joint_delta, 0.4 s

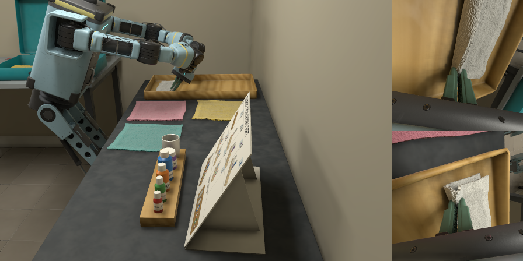R joints 99 2 -93 51 -71 98 -35, 476 -7 40, -56 6 -83, -82 9 56, 4. L joints 97 21 -88 60 98 -107 -55, 498 184 38, -56 5 -83, -82 9 56, 4. Torso joints 431. Base. Camera 527 -1906 624, 3 92 -40, 100 -4 -2

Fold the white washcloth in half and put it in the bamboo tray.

R496490499474499505485499 L499489498478496498489498 B500500500
